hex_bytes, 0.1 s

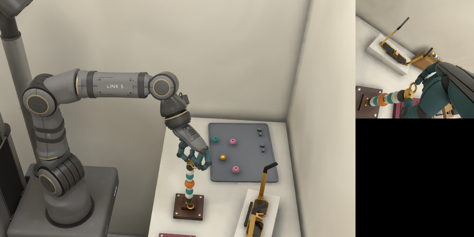R 36 828 795, -11 98 -13, 77 0 -64, 20, tips 14 16 91, 14 60 92, 5 38 53. Base. Camera 1824, 0 65 76, 100 0 0

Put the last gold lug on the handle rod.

800800800800800800EFF800800800800800800800800800800800800
